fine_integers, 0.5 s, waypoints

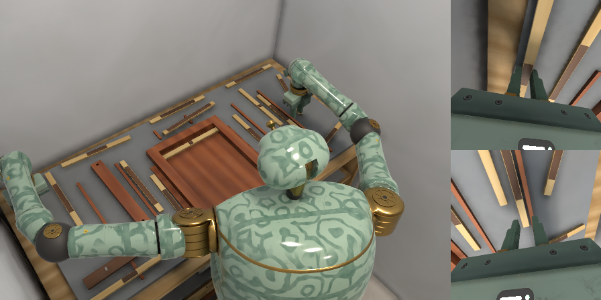R 658 -202 94, 7 -12 -99, 49 -86 14, 24. L 372 700 46, 1 1 -100, 52 -85 0, 17. Base. Camera -378 281 1137, 64 -14 -76, -15 -99 5
65766,-20153,9431,29047,7692,541,2426,37205,70044,4622,-30200,-8515,-119,1700,0,0,0

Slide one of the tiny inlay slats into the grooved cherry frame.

65762,-20165,9432,29049,7693,543,2426,37321,61852,9182,-31077,-4637,-201,1211,4,6,-1
